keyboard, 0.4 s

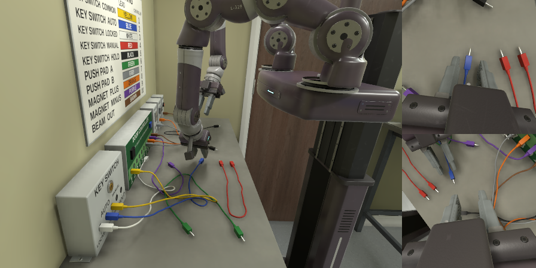R 14 248 902, -27 81 -51, -87 2 49, 31. L 12 371 769, 21 81 54, 94 -2 -34, 31. Base. Camera 419, 1 36 93, 100 -4 0

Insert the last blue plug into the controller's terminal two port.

L> d1 f18 w1
